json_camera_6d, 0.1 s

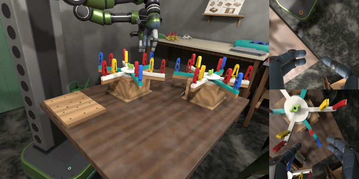R 75 -215 824, -9 86 50, -28 -50 82, 68, tips 0 -43 146, 12 42 147, -12 42 147. L 45 -251 1130, -5 91 42, -1 -42 91, 37, tips 0 28 130, 12 -27 131, -12 -26 131. Base. Camera 354, 5 -91 -42
{"right": {"position": [0.075, -0.215, 0.824], "rotation": [-0.955, 0.065, -0.290, -0.282, -0.502, 0.817], "gripper": 0.068, "thumb": [0.000, -0.043, 0.146], "index": [0.012, 0.042, 0.147], "middle": [-0.012, 0.042, 0.147]}, "left": {"position": [0.045, -0.251, 1.130], "rotation": [-0.999, -0.043, -0.031, -0.010, -0.423, 0.906], "gripper": 0.037, "thumb": [0.000, 0.028, 0.130], "index": [0.012, -0.027, 0.131], "middle": [-0.012, -0.026, 0.131]}, "base": [0.000, 0.000, 0.000]}

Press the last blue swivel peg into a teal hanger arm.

{"right": {"position": [0.027, -0.224, 0.778], "rotation": [-0.920, 0.112, -0.376, -0.383, -0.471, 0.795], "gripper": 0.075, "thumb": [0.000, -0.047, 0.146], "index": [0.012, 0.046, 0.147], "middle": [-0.012, 0.046, 0.146]}, "left": {"position": [0.045, -0.251, 1.130], "rotation": [-0.999, -0.042, -0.031, -0.010, -0.423, 0.906], "gripper": 0.038, "thumb": [0.000, 0.028, 0.130], "index": [0.012, -0.027, 0.131], "middle": [-0.012, -0.026, 0.131]}, "base": [0.000, 0.000, 0.000]}
